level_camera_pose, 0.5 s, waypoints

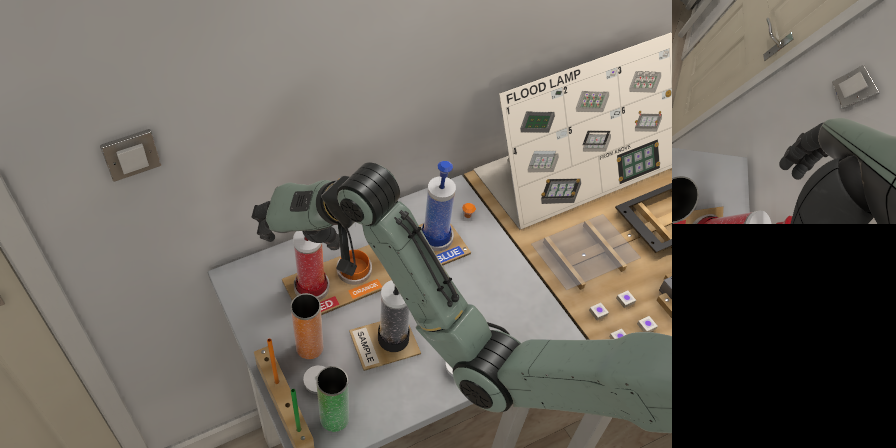R -85 1069 807, 6 94 34, -96 -3 26, 91, tips 19 1 149, 30 111 150, 8 111 149, -13 48 79. Camera 1339, -2 79 61, 100 2 0
R479767452506594534404497526091t500500500i500500500m500500500r500500500

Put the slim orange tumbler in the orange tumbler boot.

R479786437500600503403499526075t500511500i500491500m500491500r500500498
